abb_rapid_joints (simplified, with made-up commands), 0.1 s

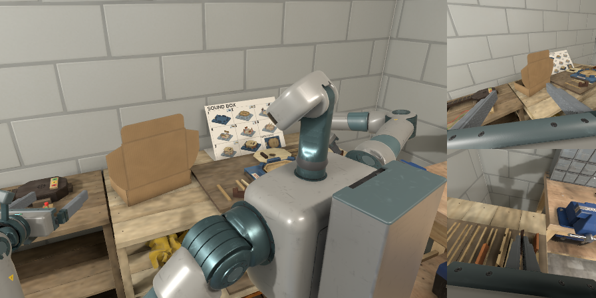R joints 113 82 -120 106 -126 108 122, 443 -733 100, -15 -69 -71, -98 21 0, 7. L joints 13 45 44 124 -82 81 -14, 511 433 289, 77 -61 -17, -62 -79 3, 128. Torso joints 614. Base. Camera -312 508 737, 73 -55 -41, -61 -79 -2
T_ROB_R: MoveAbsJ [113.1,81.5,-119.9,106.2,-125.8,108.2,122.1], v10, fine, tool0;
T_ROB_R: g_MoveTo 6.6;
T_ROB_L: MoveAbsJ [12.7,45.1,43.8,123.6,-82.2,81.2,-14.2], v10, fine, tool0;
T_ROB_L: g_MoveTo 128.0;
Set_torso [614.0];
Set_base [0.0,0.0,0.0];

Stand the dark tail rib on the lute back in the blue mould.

T_ROB_R: MoveAbsJ [115.2,83.8,-118.1,112.7,-128.7,108.1,115.6], v300, fine, tool0;
T_ROB_R: g_MoveTo 0.0;
Set_base [0.0,-0.1,0.0];
